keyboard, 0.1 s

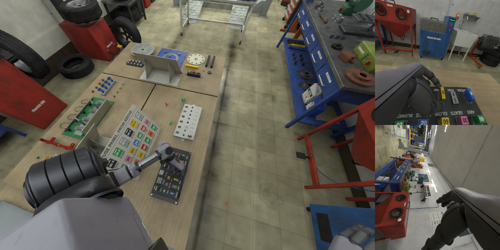R 507 494 -139, 95 30 -3, 19 -52 84, 96, tips 15 -12 123, 26 105 124, 5 106 125, -16 106 122, -40 102 103. L -71 863 92, -16 71 -68, -99 -13 9, 14, tips 12 -27 124, 22 -67 125, 5 -45 63, -12 -43 56, -28 -40 50. Base. Camera 1763, 0 87 49, 100 0 0

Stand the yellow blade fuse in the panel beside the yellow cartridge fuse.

L> r1 x1 thumb 0 1 0
